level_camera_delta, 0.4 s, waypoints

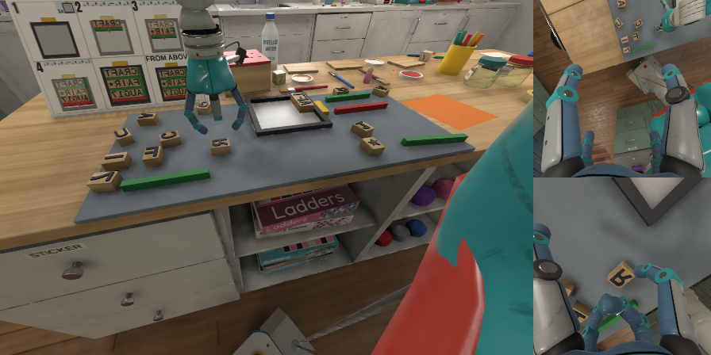R -95 206 354, 0 100 0, 25 0 -97, 68, tips 0 -98 105, 30 0 123, 0 -17 79, -31 0 124. L -322 -266 182, 0 100 0, 74 0 67, 126, tips 0 73 123, 73 0 123, 0 -73 123, -73 0 123. Base. Head -42 45. Camera 274, 0 71 71, 100 0 0

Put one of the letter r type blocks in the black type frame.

R495500496500500501501t500501500i500500500m500500501r500500500 L501500500500500500500 B500500500
